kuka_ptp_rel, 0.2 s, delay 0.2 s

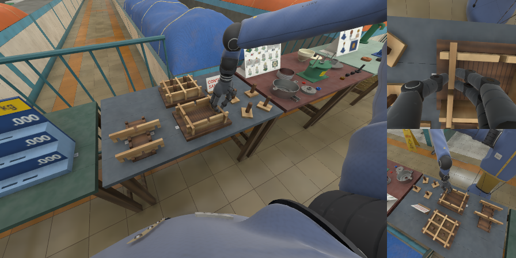R joints 118 42 -122 115 -69 13 52, 696 -249 87, 0 1 -100, -30 95 1, 10, tips 0 -17 176, 15 16 178, -15 16 178. Torso joints 587. Base. Camera 132 -16 598, 63 -8 -77, -14 -99 0

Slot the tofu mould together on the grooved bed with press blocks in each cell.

GRIP(17.6)
SET_thumb({thumb_x 0.0, thumb_y -1.0, thumb_z 0.0})
SET_index({index_x 0.0, index_y 0.9, index_z 0.0})
